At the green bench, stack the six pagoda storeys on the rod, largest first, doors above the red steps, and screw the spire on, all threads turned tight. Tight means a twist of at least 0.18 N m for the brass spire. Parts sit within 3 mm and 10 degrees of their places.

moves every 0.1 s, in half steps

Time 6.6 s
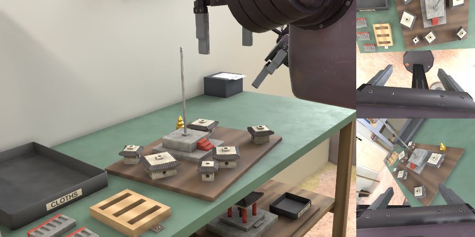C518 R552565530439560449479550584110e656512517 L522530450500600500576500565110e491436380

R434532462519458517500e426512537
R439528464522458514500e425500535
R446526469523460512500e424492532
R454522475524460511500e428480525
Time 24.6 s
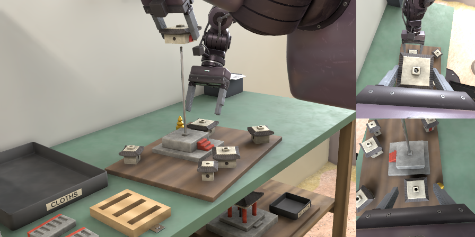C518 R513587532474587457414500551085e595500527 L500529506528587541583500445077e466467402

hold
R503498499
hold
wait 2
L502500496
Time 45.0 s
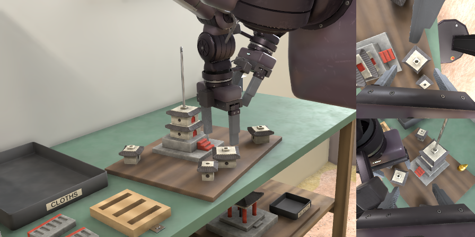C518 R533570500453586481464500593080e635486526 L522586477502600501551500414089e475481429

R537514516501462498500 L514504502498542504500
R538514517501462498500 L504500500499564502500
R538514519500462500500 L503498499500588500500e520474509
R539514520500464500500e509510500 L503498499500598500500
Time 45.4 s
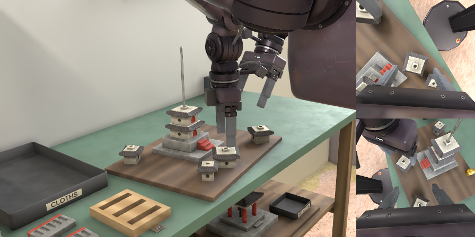C518 R541574504461586468438501579080e640487525 L524587478500600499505499400086e480477433

R541512521502462501500 L501500498500602500500
R539514520502462501500 L499498497501602498500
R538514519501462498500e489506504 L500498496501602498500e520472504
R540514518501462498500 L500498496502602501500
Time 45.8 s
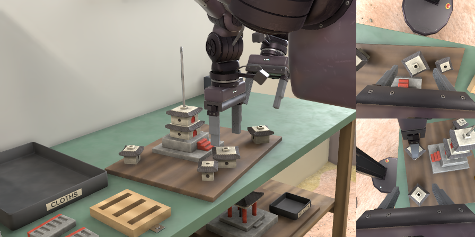C518 R550577509471586459418500558080e640489525 L524587478500600499433499426086e485471434

R541514521500464500500 L499498497502602501500
R541514521502464501500e480502506 L499498497500596500500e526474505
R536514518503462499500e472504509 L501500498500586500500
R521514512501462498500 L501500498501562498500
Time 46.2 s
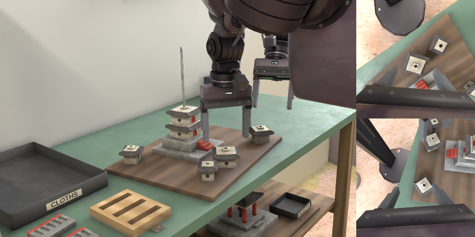C518 R559580514484587453405500532080e637489526 L524587478499600500401499489086e490465435

R504514506500462500500 L499498497501536498500
R484516497500462500500 L497498497500516500500
R470516489500462500500
R466514487502464501500
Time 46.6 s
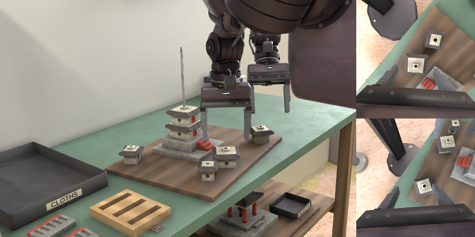C518 R556584515498586449400500504080e622488529 L524587478499600500400500506086e491464435

R469512491502470501500
R479508493501480498500
R489504495501488498500
hold
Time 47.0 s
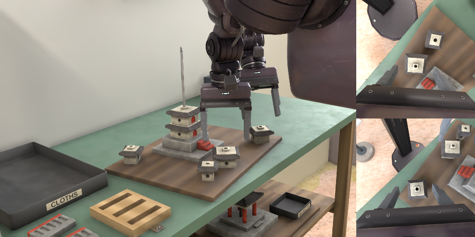C518 R551586514508586450401501486080e610487528 L524587478500600500400500506086e492464435

hold
hold
hold
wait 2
R498498495
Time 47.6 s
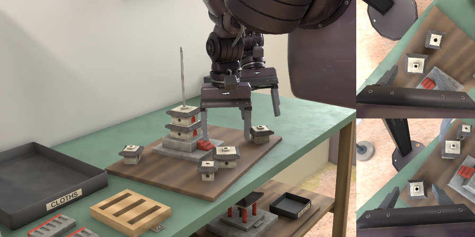C518 R551586514508587451401501486080e610487528 L524587478499600500400500506086e492464435

R496498494 L498498495
hold
hold
hold
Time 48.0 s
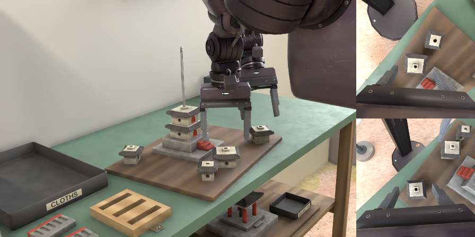C518 R551586513508587451401501486080e610487528 L524587478499600500400500506086e491464435

L501510498
L500520500501498498500
L500532500
L500542500e493540516
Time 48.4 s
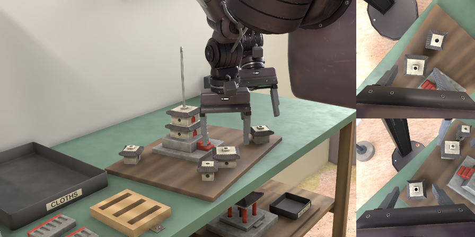C518 R551586513508587451401501486080e610487528 L524591478500600500400500505086e491467437

L501544498e486548516
L501538498e490542513
L499526497
L500518496
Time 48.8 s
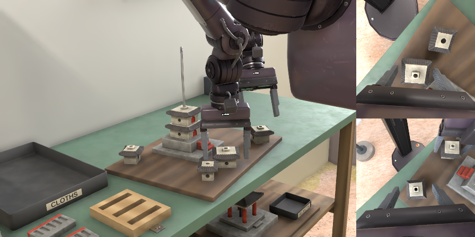C518 R551586513508587451401501486080e610488528 L524600478500600500400500505086e489475439

hold
hold
L501498498502500501475
hold
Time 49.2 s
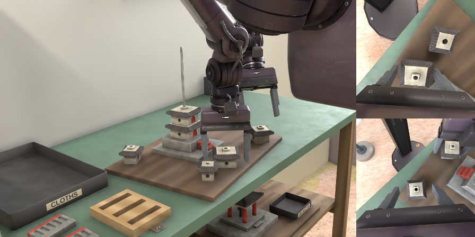C518 R551586513508587451401501486080e610487528 L524601478500600500400500505086e489476440

L499498497500500500500
hold
hold
hold
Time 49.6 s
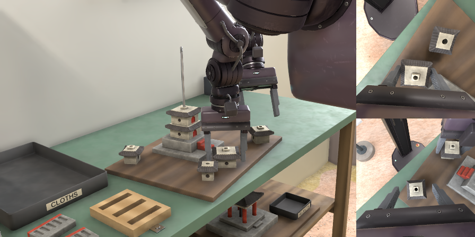C518 R551586513508587451401501486080e610488528 L524601478500600500400500505064e489476440

hold
hold
L501500498500500500494
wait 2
L499498497500462500500
L499496497500424500500
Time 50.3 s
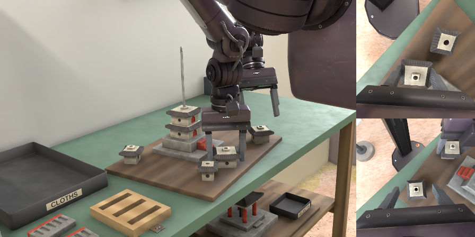C518 R551586513508587451401501486080e610488528 L524601478500600500400500493064e488477439

L499494497500410500500
L500494496500410500500e481526494
L502496496500410500500
L501496498500410500500
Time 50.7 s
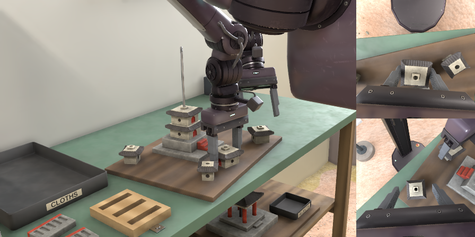C518 R551586513508587451401501486080e610487528 L524600478500600500427500431064e483483437

L501498498500410500500e484524493
L501498498500412500500
L499500497499410502500
L499502497500410500500
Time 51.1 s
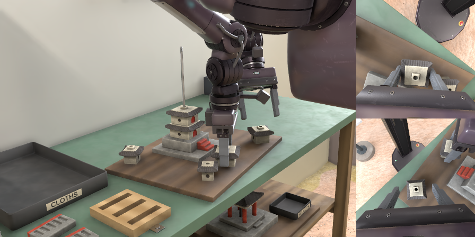C518 R551586513508587451401501486080e610488528 L524600478500600500488500401064e479489436

L500502496500410500500
L499502497500416500514e495524498
L501500498500450500500
L501500498502484501500
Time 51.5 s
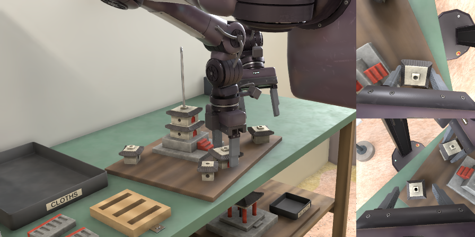C518 R551586513508587451401501486080e610487528 L524601478500600500542500409064e477494434

hold
L500500496500500500500
hold
L499498497501500498500
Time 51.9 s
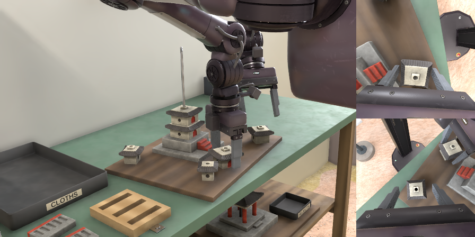C518 R551586513508587451401501486080e610487528 L524601478500600500544500410078e477494434

L501498498506500487500
L503500497511500474500
L502500496514500469500
L499498497516500470500
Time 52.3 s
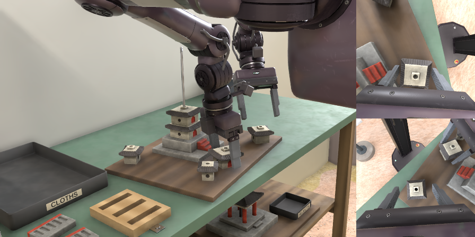C518 R551586513508587451401501486080e610487528 L524601478515599507544500410078e469497425

L501496498516500470500
L503496499516500468500
L503496499516500468500
L501496498515500472500
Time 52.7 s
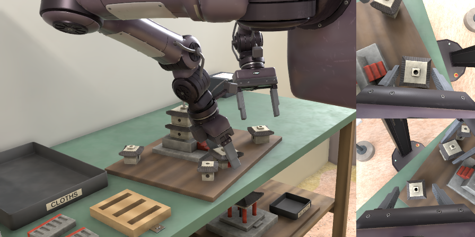C518 R551586513508587451401501486080e610487528 L524601478538591518544500410078e461502410

L501496498508500482500
L501498498
hold
L501500498500500500482
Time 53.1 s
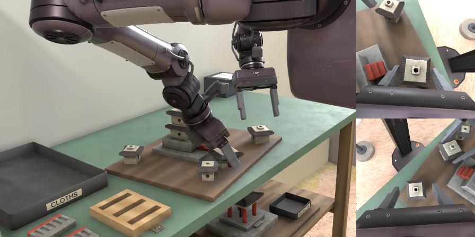C518 R551586513508587451401501486080e610487528 L524600478545587522544500410078e459504406

hold
L501498498
L501498498
hold
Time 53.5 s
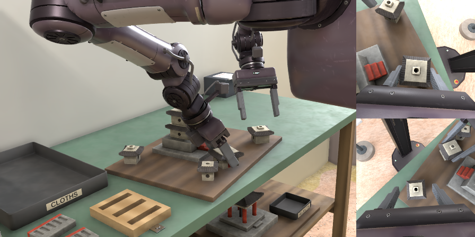C518 R551586513508587451401501486080e610487528 L524600478545586522544500410065e459504406

hold
hold
L501498498502500501494
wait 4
L503498499
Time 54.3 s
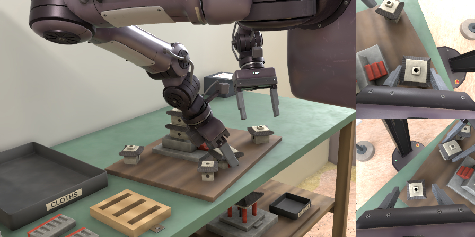C518 R551586513508587451401501486080e610487528 L524600478545586522544500410064e459504406

hold
hold
hold
L501486498
L500472500
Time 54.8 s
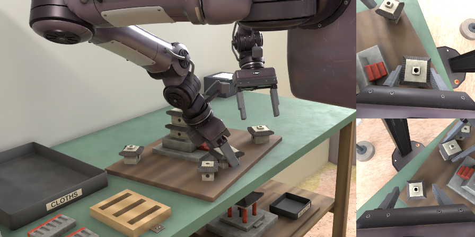C518 R551586513508587451401501486080e610487528 L524599479545587522544500410064e459504405

Re492502499 L497448503500496500500e497470497
Re494502499 L492428508500492500500e498460490
L485412515500488500500e499456487
L481406522500484500500
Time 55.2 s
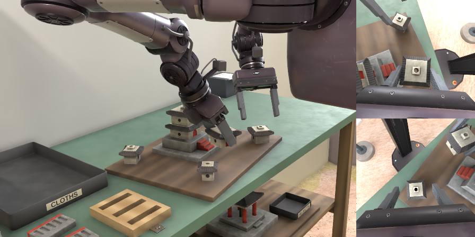C518 R551586513508587451401501486080e610487528 L522585481543587525549501413064e458496403

L479404523500480500500
L478404525500480500500
L478402525500480500500
L478402525500480500500e507458494
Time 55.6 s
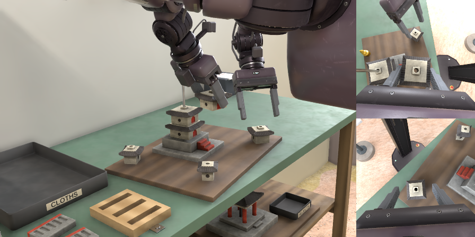C518 R551586513508587451401501486080e610487528 L517564487539587531562500421064e458487399

L478402525500480500500e510456498
L477402527500480500500e509462500
L478404525500480500500e512462503
L475406526500480500500e513462506
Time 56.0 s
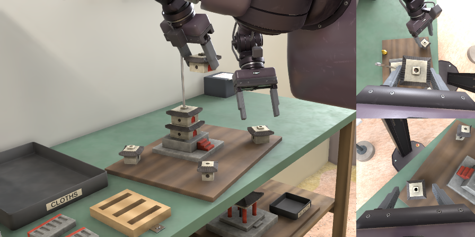C518 R551586513508587451401501486080e610487528 L512542493534587536573500432064e460478398

L470420533500480500500e514468513
L464438541500482500500e515474520
L460464546500486500500e515482526
L463486543500490500500
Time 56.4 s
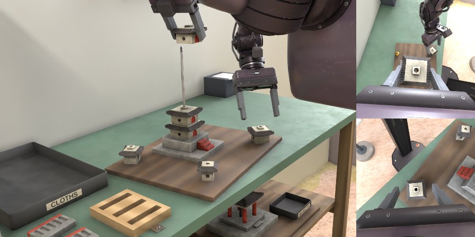C518 R551586513508587451401501486080e610487528 L504529502529587540582500442064e463472401

L474498528502494501500
L486502511
L497500503
L501498498
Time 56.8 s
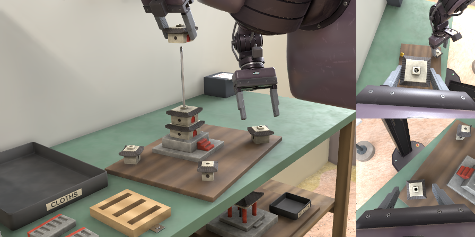C518 R551586513508587451401501486080e610487528 L500529506527587541583500444064e464472404

hold
hold
hold
L500504496501498498500
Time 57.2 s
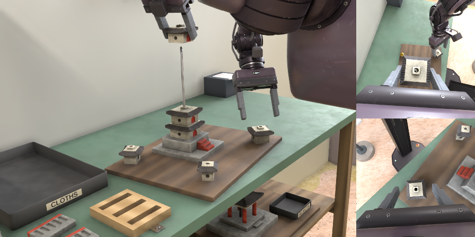C518 R551586513508587451401501486080e610487528 L500529507527587541583500444064e464472404

L500508496
L500508496
L502508496
L502508496
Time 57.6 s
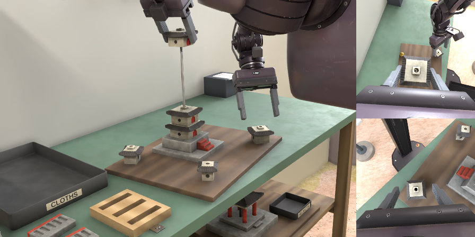C518 R551586513508587451401501486080e610487528 L500532506528587542583500445064e463473403

L501510498
L501510498
L502508496
L500508496
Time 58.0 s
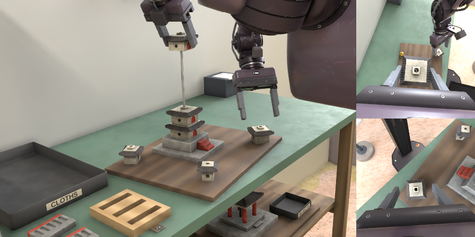C518 R551586513508587451401501486080e610487528 L500534506528587542583500445064e463474404

L499508497
L501508498
L502508496
L502510496
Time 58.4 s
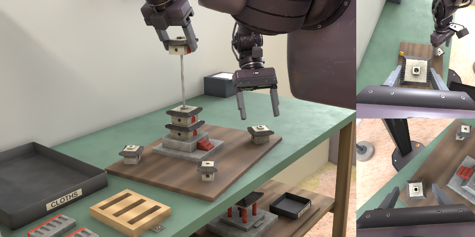C518 R551586513508587451401501486080e610487528 L500537506528587542583500445064e463476404

L501510498
L499508497
L500504496
hold
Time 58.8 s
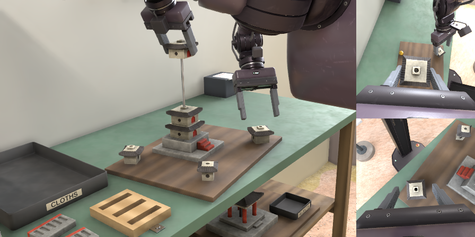C518 R551586513508587451401501486080e610487528 L500539506528587542583500445064e462477404

hold
L501506498
L501518498
L501534498
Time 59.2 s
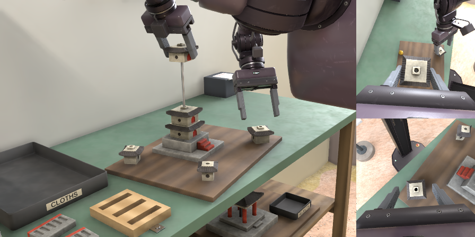C518 R551586513508587451401501486080e610487528 L500542506528587542583500445064e462478404

L502548496e497518507
L502558496e497520507
L502562496
L502564496
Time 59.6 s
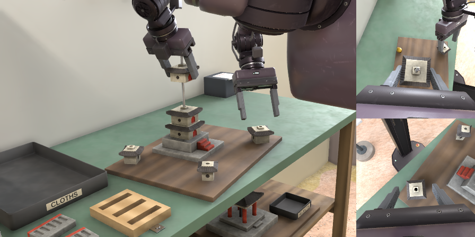C518 R551586513508587451401501486080e610487528 L500555506528587542583500445064e461483405

L501562498
L499558497
L500554496
L502538496
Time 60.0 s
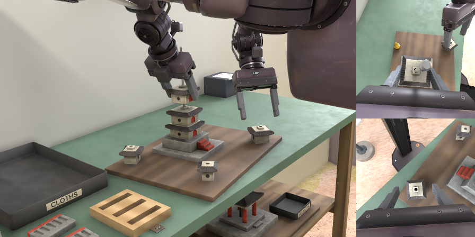C518 R551586513508587451401501486080e610487528 L500569506528587541583500445064e460490406

L502522496
hold
L501500498
hold
hold
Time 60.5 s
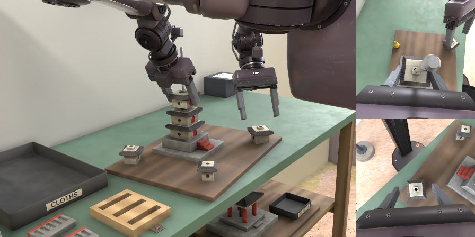C518 R551586513508587451401501486080e610487528 L500570506528587542583500445064e460491407

hold
L500502496
L500506496
L502508496
L501508498
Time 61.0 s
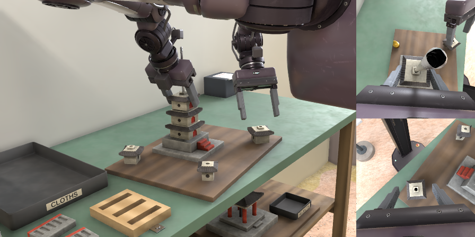C518 R551586513508587451401501486080e610487528 L500572506528587542583500445064e460492407

hold
hold
R501510498499500502500
R502522496
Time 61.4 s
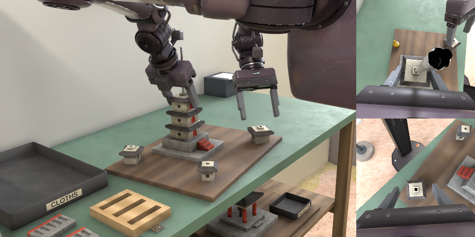C518 R551587513507586450401500486080e610488529 L500572506528587542583500445064e460492407

R502534496e493530506
R501542498
R503544499
R501538498
